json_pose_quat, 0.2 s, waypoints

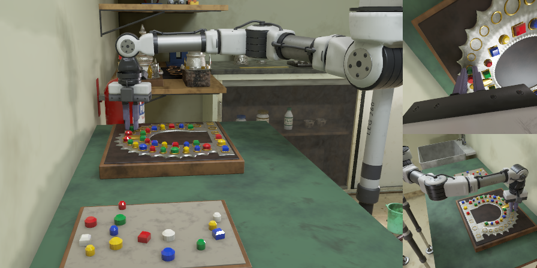R 734 -387 64, 0 -1 -100, -97 24 0, 13. Base. Camera 743 753 364, -17 -94 -28, -98 18 1
{"arm": {"position": [0.734, -0.387, 0.064], "rotation": [0.003, 0.615, -0.789, 0.002], "gripper": 0.013}, "base": [0.000, 0.000, 0.000]}

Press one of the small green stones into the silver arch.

{"arm": {"position": [0.734, -0.387, 0.057], "gripper": 0.000}}
